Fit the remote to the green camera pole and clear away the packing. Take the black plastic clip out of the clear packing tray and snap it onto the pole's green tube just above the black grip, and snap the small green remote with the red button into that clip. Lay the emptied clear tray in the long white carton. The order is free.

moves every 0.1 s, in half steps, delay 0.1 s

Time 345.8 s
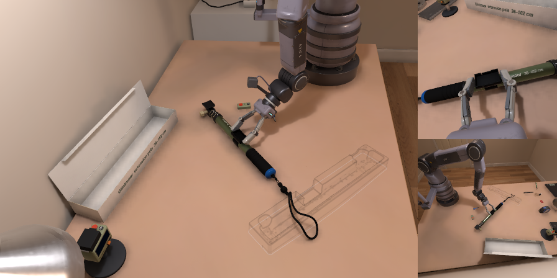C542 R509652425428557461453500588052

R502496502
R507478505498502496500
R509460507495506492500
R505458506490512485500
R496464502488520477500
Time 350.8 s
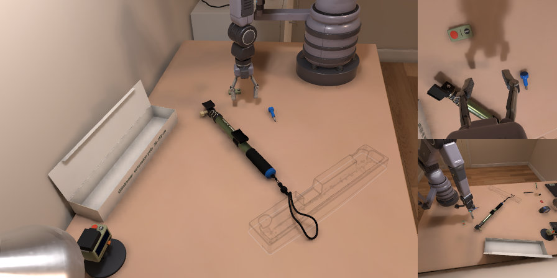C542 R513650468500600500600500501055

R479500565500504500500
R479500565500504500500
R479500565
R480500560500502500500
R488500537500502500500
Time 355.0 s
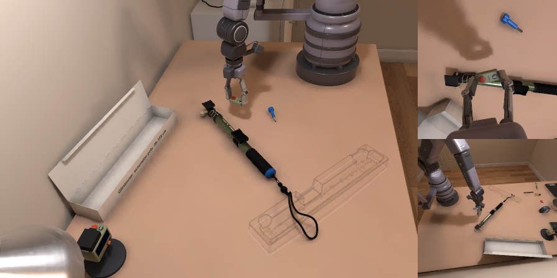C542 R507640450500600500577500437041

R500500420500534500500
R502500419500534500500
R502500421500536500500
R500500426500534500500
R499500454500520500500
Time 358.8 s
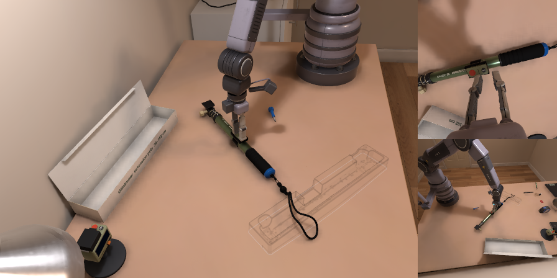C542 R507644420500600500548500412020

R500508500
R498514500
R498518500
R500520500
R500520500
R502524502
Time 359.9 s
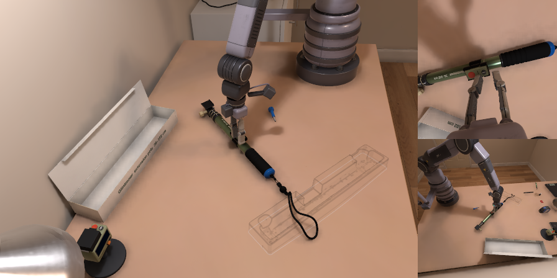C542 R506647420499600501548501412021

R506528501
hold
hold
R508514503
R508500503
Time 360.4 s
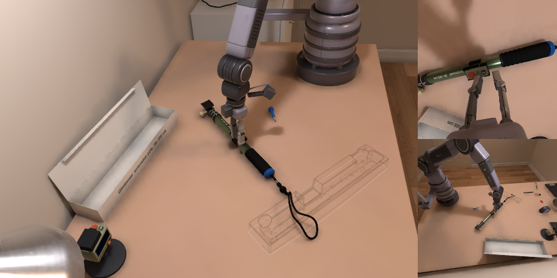C542 R506647419499600501548502412021

R504484502
R500474500
R500478500
hold
hold
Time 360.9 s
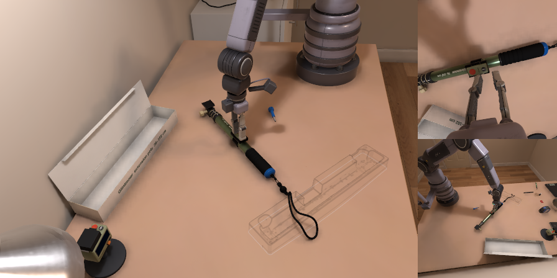C542 R507644420500600500548500412020

hold
R504492496500484502504
R509482491499470506500
R514484484499464508500
R518490482501462508500
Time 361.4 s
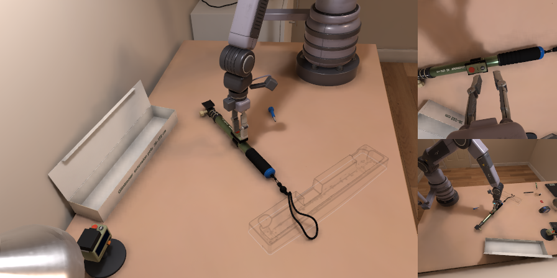C542 R508642419498600500557501418024

R520494482501462508500
R520496482501462508500
R520498480503462508500
R520500480503462508500
R520500480501462508500
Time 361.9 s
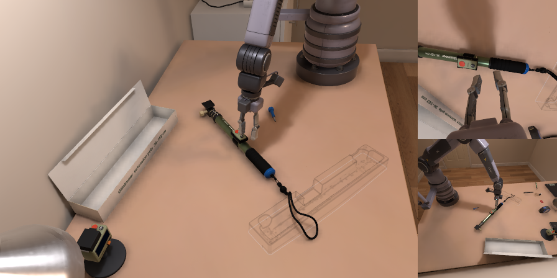C542 R513640414491600499581507442024

R522500480501464508500
R522498480503464508500
R520500480503462508500
R520500480503462508500
R522500480505464510500
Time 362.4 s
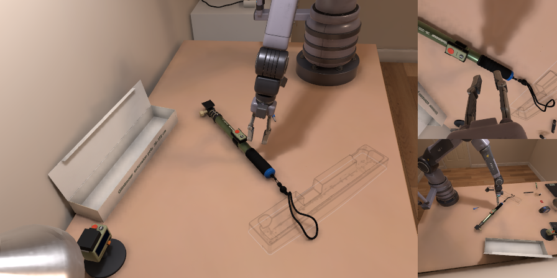C542 R519640408484599496595514474024

R522500478505464510500
R522500480503464510500
R522500480503464510500
R522500480505462510500
R520500478505462510500
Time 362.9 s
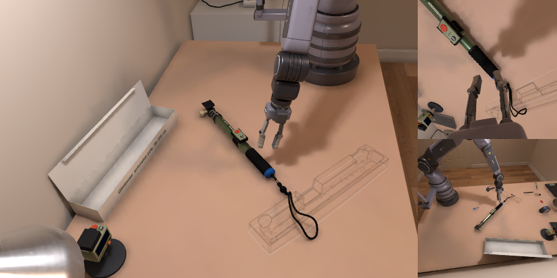C542 R525640403477597493597523508024

R520500480505464510500
R522500480507464509500
R522500480507464509500
R522500478507464509500
R522500480507464509500
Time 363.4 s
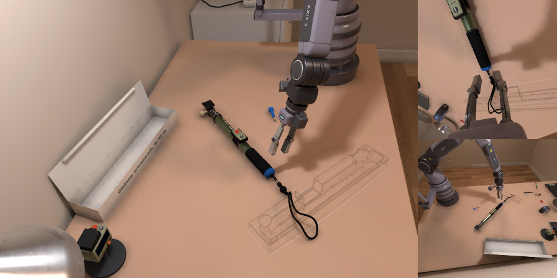C542 R530640397471595490586530541024

R520500480507464511500
R520500480507464511500
R522500480507464511500
R522500480507464511500
R522500480507464511500
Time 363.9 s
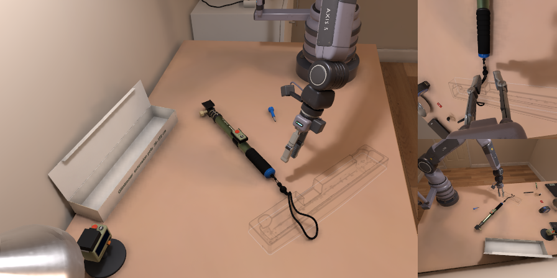C542 R536640392466593486564534569024

R520500480507466511500
R522500478507466513500
R522500478509466513500
R522500480509464513500
R520500480509464513500
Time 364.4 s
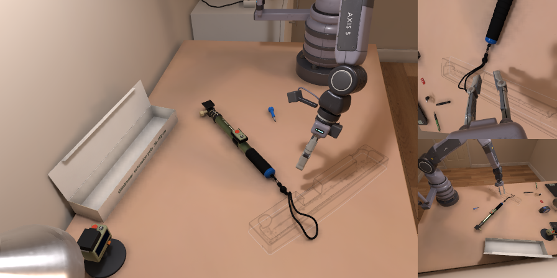C542 R542640386461590481535534587024

R522500480509466513500
R522500478510466515500
R522500478510466515500
R520500478510466515500
R520500480512466515500
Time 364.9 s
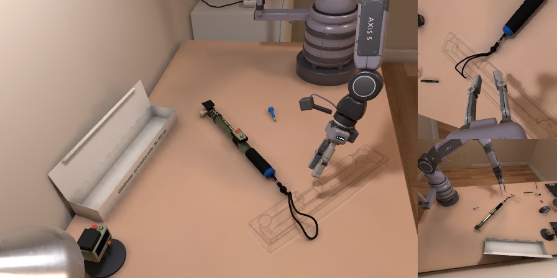C542 R548640380456586475500528596024

R522500480512468515500
R522500480512468515500
R520502480512468515500
R520504480512466517500
R520506482510468517500
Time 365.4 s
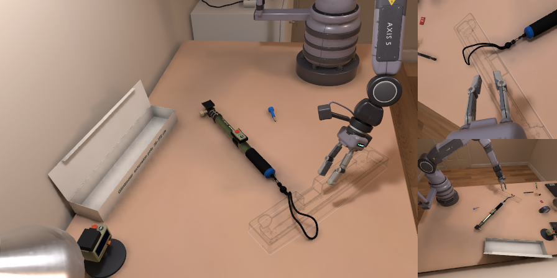C542 R553640375452583470468515594024

R516510484512468517500
R513516487512472515500
R509512491507482509500
hold
hold
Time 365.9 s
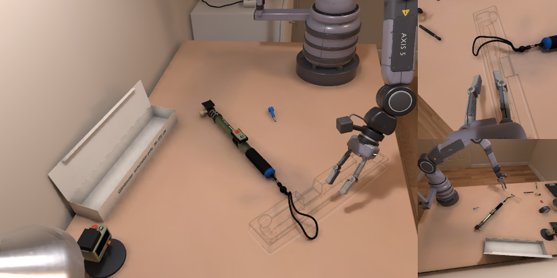C542 R558643371449579465444501583024

R498500500500500500500
R498502500
R500518500
R502534500
R502538500
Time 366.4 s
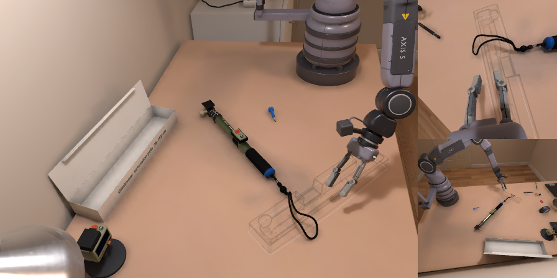C542 R558645371449579465443500582024

R500532500
R500522500
R500510500
hold
hold
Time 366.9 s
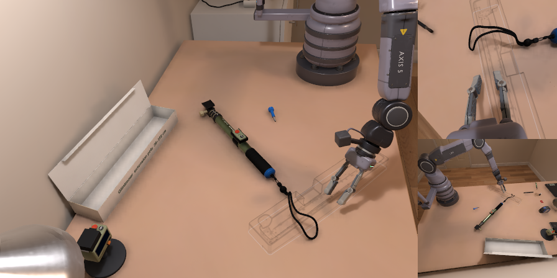C542 R558651371449579465444500583024

R500500500500500500486
hold
hold
hold
hold
R500500502500500500497
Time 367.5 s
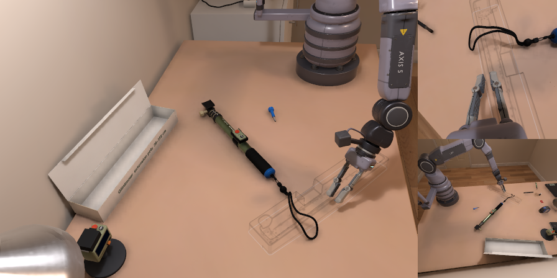C542 R558651371449579465444500583011

hold
R500500500
R500488500
R500466500
R502446498
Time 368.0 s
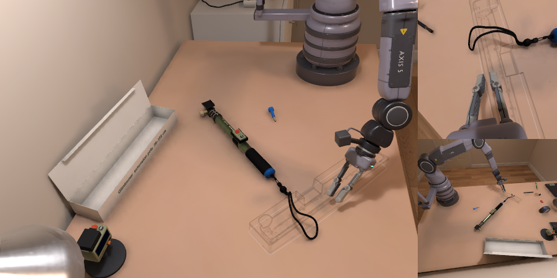C542 R558650371449579465444500583010

R502432496
R503426494
R505422491
R507418489
R505418491
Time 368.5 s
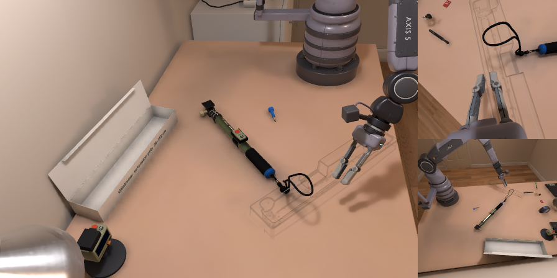C542 R558633370450579465444500583010

R505436493
R502468496
R500494498
hold
hold
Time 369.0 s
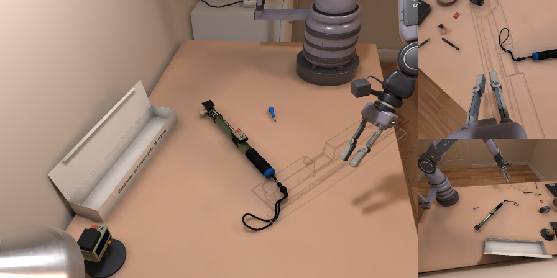C542 R559620369449579465444500583010

hold
R467500532500494500500
R434500561500490500500
R421500573500488500500
R423502570500488500500
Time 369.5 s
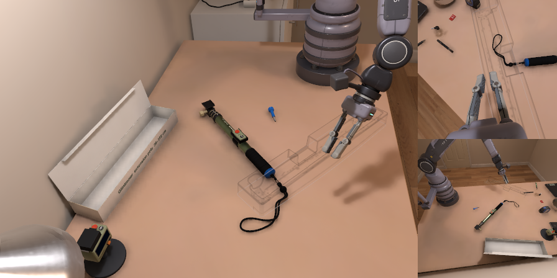C542 R550620377451579463440500580010

R420504563500488500500
R419506549502486500500
R412514525504488498500
R408520506506490495500
R403522500505490493500
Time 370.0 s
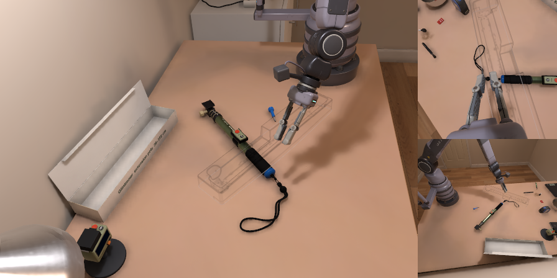C542 R528622388457580459431500573010

R402518502504488496500
R400518508502486496500
R399516513502486496500
R397514519500488498500
R398512525498488500500
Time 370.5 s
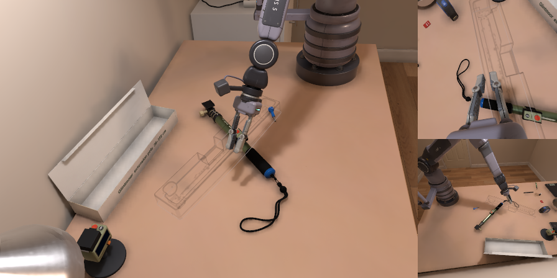C542 R501627390465583456423501564010

R397510533498486500500
R397508539496486500500
R396506545496486502500
R403506548494486505500
R420504547494488505500
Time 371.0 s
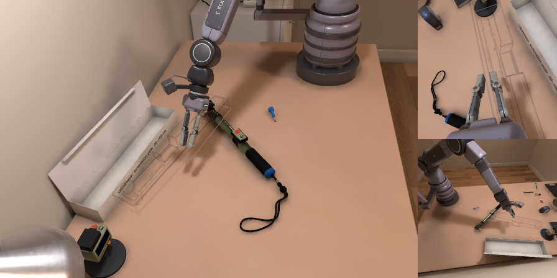C542 R473630400470582451416502554010

R441502536496492504500
R449500533496492504500
R449502533496492504500
R429506532498490502500
R410514527500488500500
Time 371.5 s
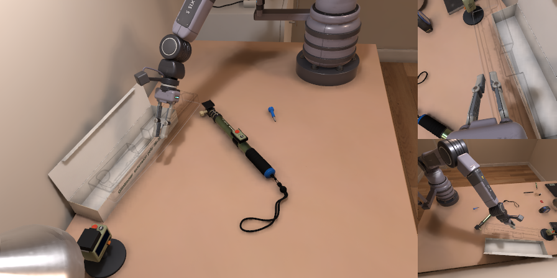C542 R457631410472579445411500546010

R414526527500490500500
R434534521500492500500
R463524510
R486510503500498502500
hold
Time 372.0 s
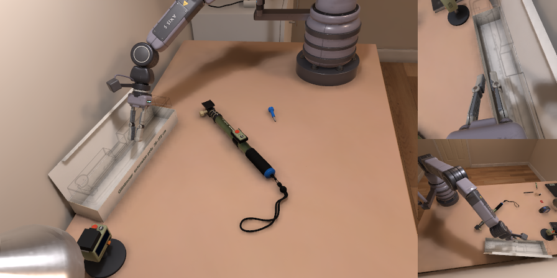C542 R440637415476579443408501539010

hold
hold
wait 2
R502498498
hold
hold
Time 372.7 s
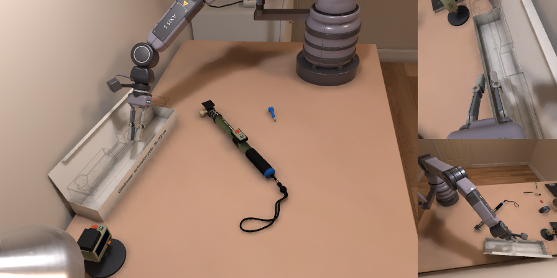C542 R440637415476579443408500539010

hold
R496512500
R492522503
R492528503500502498500
R494528503
R496528500500500500500
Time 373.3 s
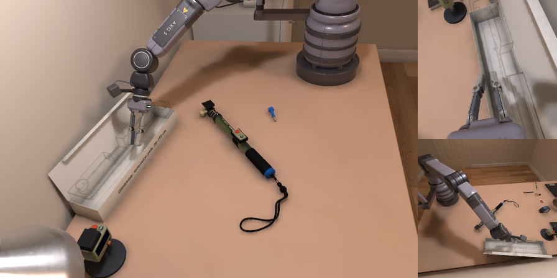C542 R439641415476579443408501540010

R496528502
R498532500
R500534500
R500530500
R498518500
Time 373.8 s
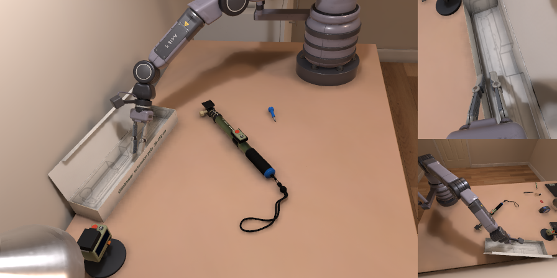C542 R439649416476579443408500539010

R500510500
hold
hold
R500504500500500500503
hold
R498502500
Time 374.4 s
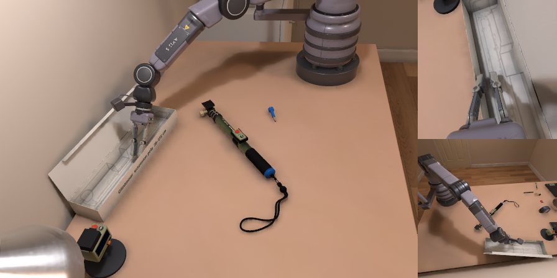C542 R439651416476579443408500539012

R500496500
R500480502
R500460500
R498440500
R500430500
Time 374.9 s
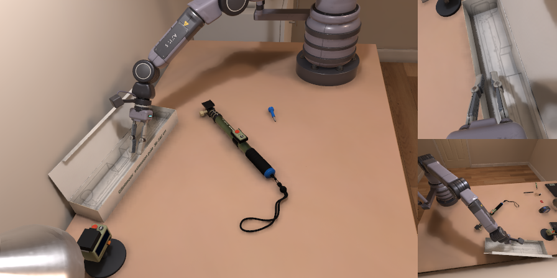C542 R438647416476579443408500540013

R500416500
R502408500
R506404499
R516410496500500500540
R543428489500500500540
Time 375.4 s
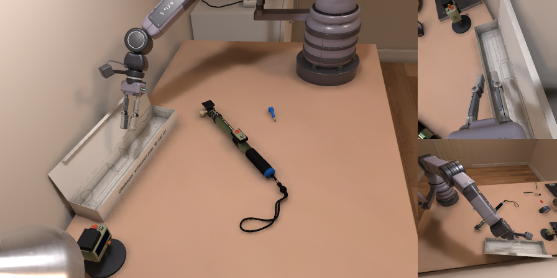C542 R439625416476579443408500540013

R571448485500500500540
R586466481500500500540
R583476481500500500540
R553488488502500500540
R520496496502500498540
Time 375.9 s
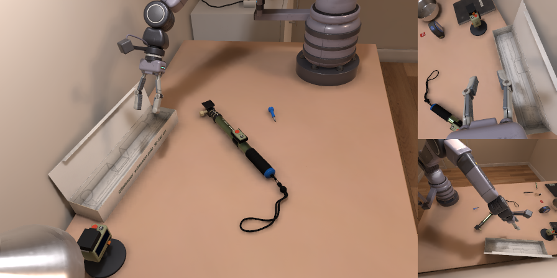C542 R456612412475578443408500540042

R502500500500500498540
R498500500500500500532
hold
R500500500
hold
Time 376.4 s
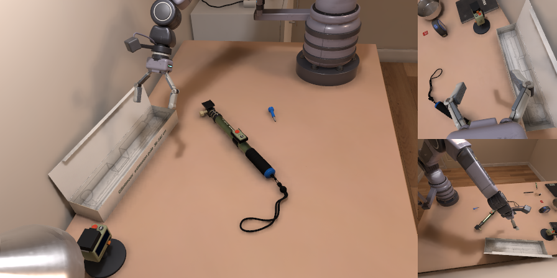C542 R459611411476579444408500540086

hold
hold
hold
hold
hold
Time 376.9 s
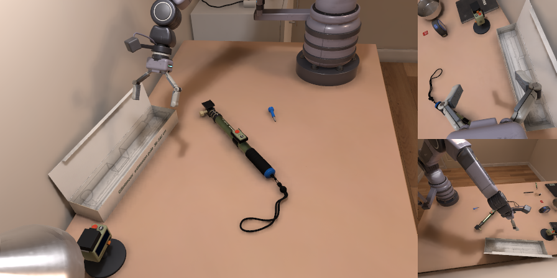C542 R459611411476579444408500540092

hold
hold
hold
hold
hold
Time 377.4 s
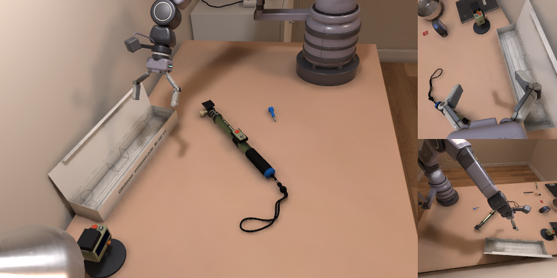C542 R459611411476579444408500540092

done
